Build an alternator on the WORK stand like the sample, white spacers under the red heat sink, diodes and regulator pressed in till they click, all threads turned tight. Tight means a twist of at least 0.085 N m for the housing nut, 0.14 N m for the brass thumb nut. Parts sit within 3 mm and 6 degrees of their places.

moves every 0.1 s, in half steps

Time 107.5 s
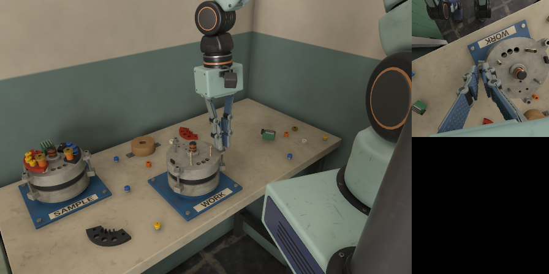C531 R510595406506599487413499451010e557461385

R502502501500572500500
R503502499500594500500
R503502499501606498500
R503502499501610498500
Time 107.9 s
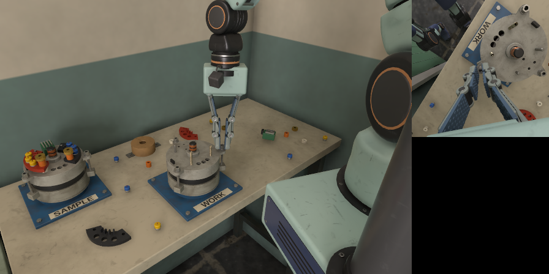C531 R510595406497599485401499512010e558458382

R503502499501610498500
R501502498499612497500
R502502497499612497500
R502502497501612498500e476482459
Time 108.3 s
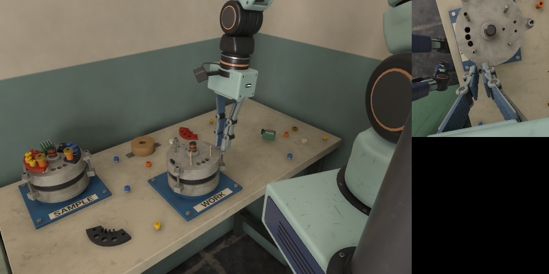C531 R510595406488599491442500581010e556455375

R502502497498610499500
R502502497498610499500
R500502496498608499500
R500502496498610499500
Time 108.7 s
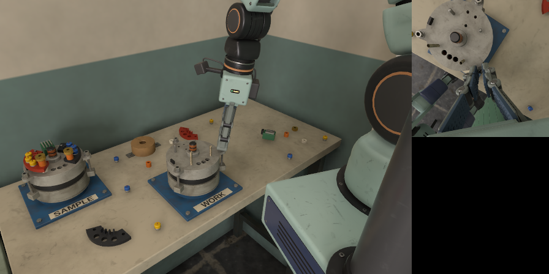C531 R511595406486599503519500598010e550451366

R499502497498610499500
R499502497497608501500
R499502497497608501500
R499502497499610502500e442508457
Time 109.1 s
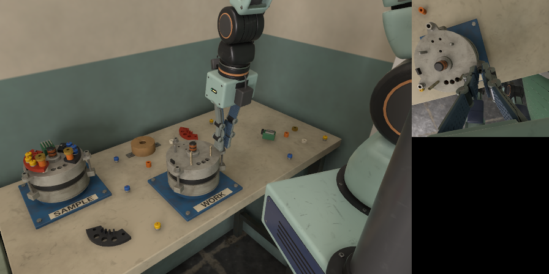C531 R511596406493599512585500553010e541451358

R499502497500610500500
R498502496500610500500
R499502497499610502500
R498502499499610502500
